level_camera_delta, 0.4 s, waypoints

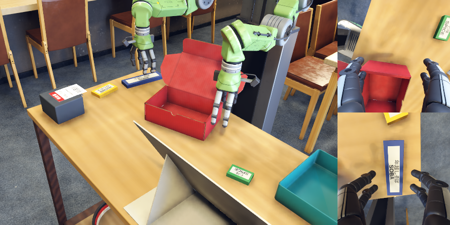R -91 600 1247, 0 100 0, -56 0 83, 78, tips 19 -47 147, 18 47 147, -18 47 147, -18 -47 147. L 205 564 865, 0 100 0, -36 0 -93, 126, tips 19 74 146, 18 -74 147, -18 -74 147, -18 74 147. Base. Camera 672, 2 56 83, 100 -4 0

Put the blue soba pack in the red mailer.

R498557503500500500493t499504500i500497500m500497500r500504500 L500500500t500500500i500501500m500500500r500500500 B500500500
